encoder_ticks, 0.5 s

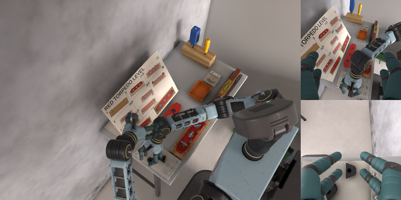R joints 32 7 -59 87 48 -72 58, 403 119 862, 0 51 -86, 100 -1 -1, 33, tips 19 -24 131, 19 25 131, -19 25 131, -19 -25 131. L joints 40 37 -16 122 -91 90 -102, 435 83 1181, 17 -76 -63, -96 -28 9, 112, tips 19 66 131, 19 -66 131, -19 -66 131, -19 66 131. Torso joints 769. Base. Camera 114 412 2204, 31 -37 -88, -80 -60 -3
2417,2132,1374,3041,2591,1231,2704,33,19,-24,131,19,25,131,-19,25,131,-19,-25,131,2506,2464,1861,3434,1011,3078,882,112,19,66,131,19,-66,131,-19,-66,131,-19,66,131,769,0,0,2048

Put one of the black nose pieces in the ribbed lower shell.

2400,2124,1367,2991,2585,1278,2670,33,19,-24,131,19,25,131,-19,25,131,-19,-24,131,2506,2464,1861,3434,1011,3078,882,112,19,66,131,19,-66,131,-19,-66,131,-19,66,131,769,0,0,2048
